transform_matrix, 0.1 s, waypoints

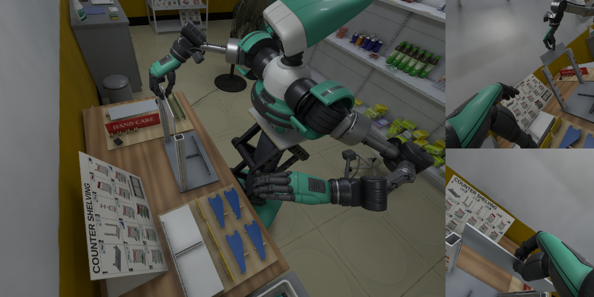R 480 -108 1144, 8 0 -100, 100 -2 8, 0, tips 15 39 124, 23 53 125, 6 53 125, -10 43 56, -22 42 51. L 303 346 1097, 35 -40 -85, -75 43 -51, 96, tips 15 12 123, 21 -106 124, 4 -106 125, -13 -107 122, -28 -104 102. Base. Camera 596 524 1582, -35 -56 -75, -90 43 9
right matrix: 0.019 0.996 0.082 0.480 1.000 -0.019 0.003 -0.108 0.005 0.082 -0.997 1.144; gripper: 0.000; thumb: 0.015 0.039 0.124; index: 0.023 0.053 0.125; middle: 0.006 0.053 0.125; ring: -0.010 0.043 0.056; little: -0.022 0.042 0.051
left matrix: -0.568 -0.746 0.348 0.303 -0.809 0.428 -0.402 0.346 0.151 -0.510 -0.847 1.097; gripper: 0.096; thumb: 0.015 0.012 0.123; index: 0.021 -0.106 0.124; middle: 0.004 -0.106 0.125; ring: -0.013 -0.107 0.122; little: -0.028 -0.104 0.102
base: 0.000 0.000 0.000

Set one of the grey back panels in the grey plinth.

right matrix: 0.019 0.996 0.082 0.480 1.000 -0.019 0.007 -0.106 0.008 0.082 -0.997 1.138; thumb: 0.016 0.055 0.118; index: 0.021 0.043 0.121; middle: 0.006 0.044 0.121; little: -0.021 0.041 0.052
left matrix: -0.568 -0.746 0.348 0.304 -0.809 0.428 -0.402 0.346 0.151 -0.510 -0.847 1.098
